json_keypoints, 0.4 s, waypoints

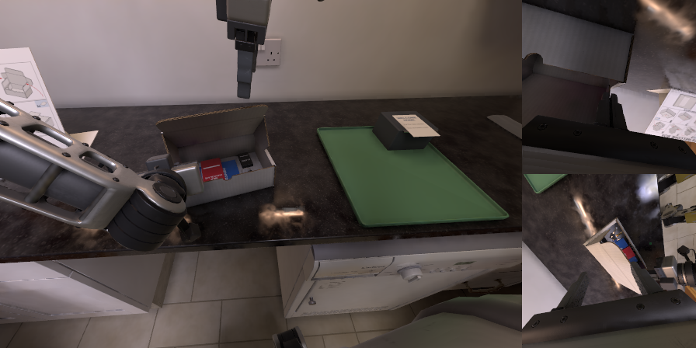R 465 -92 267, 19 8 -98, -93 35 -15, 74. L 450 77 103, 88 5 -47, -5 100 0, 2. Base. Head -15 46. Camera 118 -21 390, 67 -18 -72, -26 -96 0
{"right": {"points": [441.9, -101.4, 384.8, 508.0, -108.6, 274.5, 421.1, -76.1, 260.2]}, "left": {"points": [344.0, 71.7, 159.6, 449.0, 88.3, 102.9, 450.2, 66.3, 102.9]}, "base": [0.0, 0.0, 0.000], "head": [-0.267, 0.800]}

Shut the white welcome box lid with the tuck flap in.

{"right": {"points": [489.2, -30.8, 369.6, 541.3, -28.7, 249.8, 437.5, -32.7, 249.5]}, "left": {"points": [344.4, 71.6, 159.2, 449.4, 89.0, 102.6, 450.7, 65.6, 102.6]}, "head": [-0.265, 0.800]}
